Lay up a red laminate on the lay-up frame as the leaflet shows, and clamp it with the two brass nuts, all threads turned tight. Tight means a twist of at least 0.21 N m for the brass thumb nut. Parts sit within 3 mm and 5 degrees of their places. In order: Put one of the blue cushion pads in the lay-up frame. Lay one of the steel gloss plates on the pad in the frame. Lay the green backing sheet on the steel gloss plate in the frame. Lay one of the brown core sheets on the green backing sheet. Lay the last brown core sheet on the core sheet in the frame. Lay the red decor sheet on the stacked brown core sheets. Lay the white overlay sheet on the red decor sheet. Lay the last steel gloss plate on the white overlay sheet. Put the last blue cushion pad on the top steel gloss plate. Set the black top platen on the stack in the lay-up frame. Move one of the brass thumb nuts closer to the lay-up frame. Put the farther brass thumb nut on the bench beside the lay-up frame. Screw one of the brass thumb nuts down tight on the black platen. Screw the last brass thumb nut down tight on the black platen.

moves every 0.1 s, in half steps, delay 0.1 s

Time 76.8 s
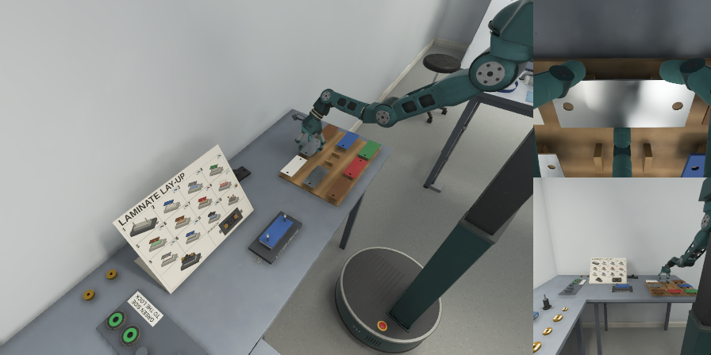C546 R545723521500600500592500540075t500455653i540523652m458524653e607653482

R481440454496494523500
R475450432497490531500
R468462420496490534500
R463470414495488535500
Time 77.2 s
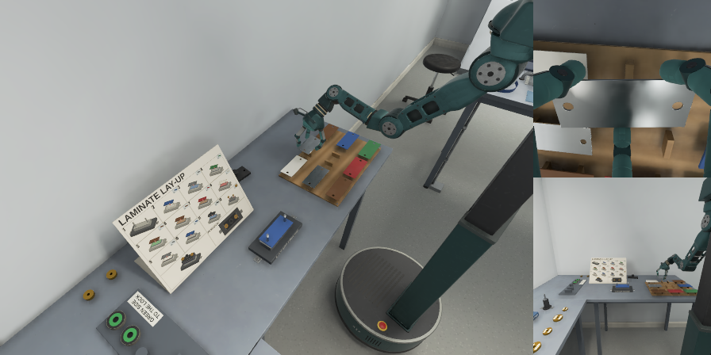C546 R540712511483598498588516544075t500455653i539523653m458524653e612660475

R461474414495490536500
R461476414495490536500
R464476415495490536500
R464474415497488536500
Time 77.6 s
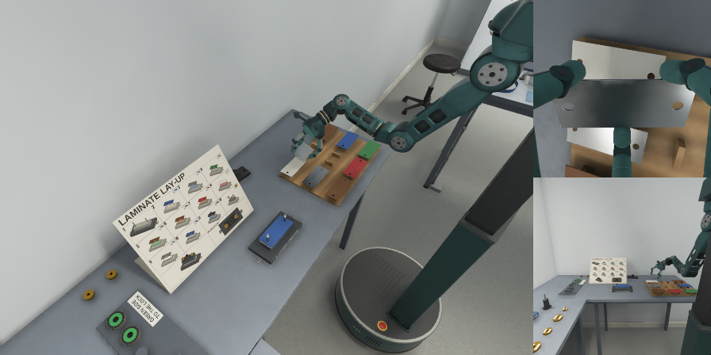C546 R532706493459591493577539550075t500455653i539523653m458524653e619667465

R464476415497488536500
R463476420496490534500
R466480427496490532500
R475484443497492525500
